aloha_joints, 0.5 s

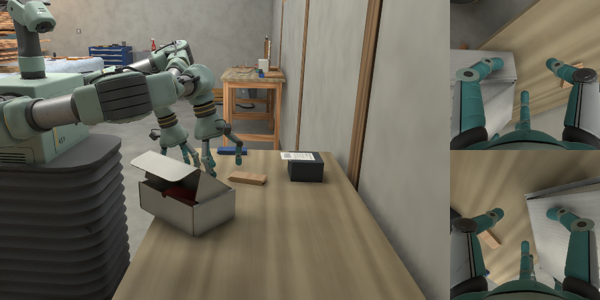R joints 105 18 -96 94 -122 100 38, 555 -37 142, 27 1 -96, -95 -13 -27, 80, tips 0 -48 147, 42 24 147, -41 24 147. L joints 113 23 -113 127 -123 88 168, 427 88 81, 28 6 -96, 0 100 7, 80, tips 0 48 147, 42 -24 147, -41 -24 147. Torso joints 264. Base. Camera 637 -989 503, -7 95 -31, 100 8 1
[1.971, 0.396, -1.968, 2.222, -2.139, 1.533, 2.925, 0.56, 0.000, 0.048, 0.147, 0.042, -0.024, 0.147, -0.041, -0.024, 0.147, 1.830, 0.311, -1.680, 1.637, -2.133, 1.746, 0.662, 0.56, 0.000, -0.048, 0.147, 0.042, 0.024, 0.147, -0.041, 0.024, 0.147, 0.264, 0.000, 0.000, 0.000]

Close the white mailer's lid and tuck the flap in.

[1.950, 0.468, -1.979, 2.122, -2.128, 1.472, 2.690, 0.57, 0.000, 0.048, 0.147, 0.042, -0.024, 0.147, -0.041, -0.024, 0.147, 1.824, 0.309, -1.681, 1.622, -2.132, 1.739, 0.653, 0.58, 0.000, -0.048, 0.147, 0.043, 0.027, 0.147, -0.041, 0.024, 0.147, 0.264, 0.000, 0.000, 0.000]
